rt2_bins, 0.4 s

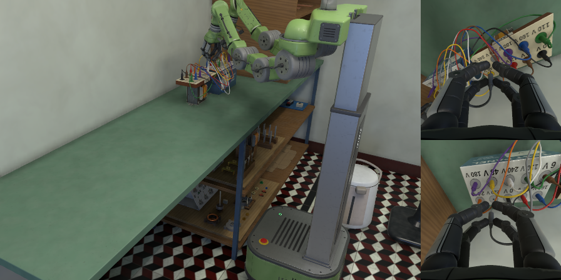R 683 -444 237, 28 -3 -96, 8 100 0, 3, tips 18 -10 146, 18 10 146, -18 10 147, -18 -11 147. L 626 -165 240, 24 -13 -96, 50 86 1, 3, tips 18 9 146, 18 -9 147, -18 -11 147, -18 11 147. Base. Camera -290 1592 742, 41 -80 -44, -88 -47 3

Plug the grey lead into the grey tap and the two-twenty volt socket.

0 133 131 118 128 128 128 249 128 128 128 128 128 128 128 128 128 128 128 128 134 132 117 125 126 129 248 128 128 128 128 128 128 128 129 127 128 128 127 128 128 128
